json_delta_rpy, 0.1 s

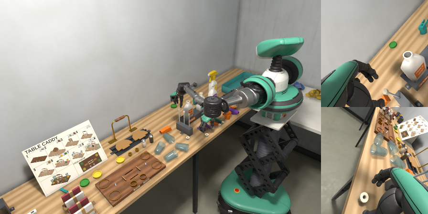R 310 272 67, 0 0 -100, 26 97 0, 64, tips 15 7 125, 23 86 126, 6 86 125, -10 41 66, -21 39 60. L 523 344 230, 0 0 -100, -96 27 0, 46, tips 15 -16 124, 24 -77 126, 7 -77 125, -10 -40 66, -21 -39 59. Base. Camera -483 1370 1100, 65 -55 -52, -68 -73 -7

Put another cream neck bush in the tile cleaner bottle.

{"right": {"position": {"x": -0.1, "y": 0.6, "z": -3.7}, "grip": 0.65, "thumb": {"thumb_x": 0.0, "thumb_y": 2.7, "thumb_z": 0.0}, "index": {"index_x": 0.0, "index_y": -1.5, "index_z": -0.4}, "middle": {"middle_x": 0.0, "middle_y": -2.6, "middle_z": 0.0}}}
